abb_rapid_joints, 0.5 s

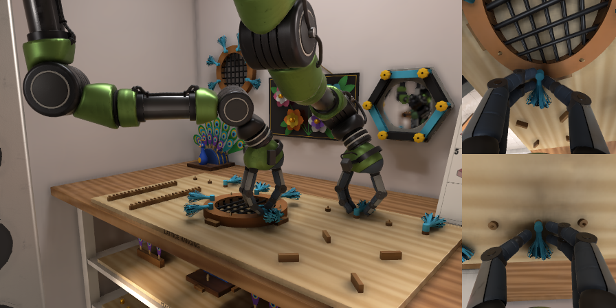R joints -12 31 43 -38 -82 -73, 618 -167 775, 0 3 -100, -7 100 3, 22, tips 0 -20 146, 12 19 147, -12 19 147. L joints -39 -2 92 -12 -53 -161, 424 -36 796, -3 2 -100, 91 -41 -3, 6, tips 0 12 145, 12 -11 146, -12 -11 146. Torso joints 694. Base. Camera -181 -543 1048, 70 70 -17, 70 -71 -2
T_ROB_R: MoveAbsJ [-12.5,31.0,42.6,-38.2,-82.0,-73.2], vmax, fine, tool0;
T_ROB_R: g_MoveTo 22.0;
T_ROB_R: Set_thumb [0.0,-20.3,145.6];
T_ROB_R: Set_index [11.5,18.9,146.8];
T_ROB_R: Set_middle [-11.5,18.8,146.9];
T_ROB_L: MoveAbsJ [-39.2,-2.3,92.2,-11.7,-53.0,-161.4], vmax, fine, tool0;
T_ROB_L: g_MoveTo 6.0;
T_ROB_L: Set_thumb [0.0,11.8,144.9];
T_ROB_L: Set_index [11.5,-11.2,146.5];
T_ROB_L: Set_middle [-11.5,-11.5,145.8];
Set_torso [694.3];
Set_base [0.0,0.0,0.0];

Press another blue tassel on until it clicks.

T_ROB_R: MoveAbsJ [-12.5,31.1,42.3,-38.2,-81.8,-73.1], vmax, fine, tool0;
T_ROB_R: g_MoveTo 19.5;
T_ROB_R: Set_thumb [0.0,-17.7,145.6];
T_ROB_R: Set_index [11.5,16.4,146.7];
T_ROB_R: Set_middle [-11.5,15.9,146.9];
T_ROB_L: MoveAbsJ [-39.2,-2.3,91.6,-11.9,-52.4,-161.2], vmax, fine, tool0;
T_ROB_L: g_MoveTo 0.0;
T_ROB_L: Set_thumb [0.0,6.0,142.8];
T_ROB_L: Set_index [11.5,-4.9,143.7];
T_ROB_L: Set_middle [-11.5,-7.0,144.1];
